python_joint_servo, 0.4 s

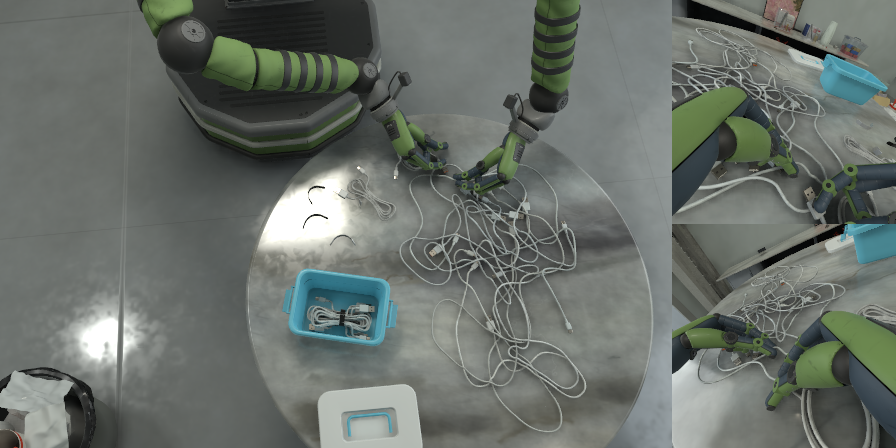R joints -8 106 43 82 9 -54 -8, 543 381 492, 11 79 -60, 98 -17 -5, 10, tips 17 24 147, 15 62 144, 6 35 81. L joints 44 64 0 82 -108 -50 91, 614 412 494, 3 -79 -61, -100 -4 0, 0, tips 15 -34 146, 14 -48 144, 6 -36 78. Torso joints 273. Camera 1185 122 1777, -36 1 -93, 9 100 -3
right.servo_j([-0.131, 1.855, 0.751, 1.425, 0.150, -0.934, -0.147])
right.gripper.move(0.010)
right.move_thumb(0.017, 0.024, 0.147)
right.move_index(0.015, 0.062, 0.144)
right.move_middle(0.006, 0.035, 0.081)
left.servo_j([0.776, 1.111, -0.007, 1.429, -1.891, -0.877, 1.595])
left.gripper.move(0.000)
left.move_thumb(0.015, -0.034, 0.146)
left.move_index(0.014, -0.048, 0.144)
left.move_middle(0.006, -0.036, 0.078)
torso.move(0.273)

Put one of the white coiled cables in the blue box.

right.servo_j([-0.132, 1.857, 0.749, 1.421, 0.156, -0.930, -0.149])
right.move_thumb(0.015, 0.019, 0.145)
right.move_index(0.014, 0.066, 0.145)
right.move_middle(0.006, 0.034, 0.082)
left.servo_j([0.774, 1.113, -0.007, 1.426, -1.890, -0.876, 1.597])
left.move_thumb(0.018, -0.068, 0.140)
left.move_index(0.021, -0.017, 0.126)
left.move_middle(0.006, -0.035, 0.075)
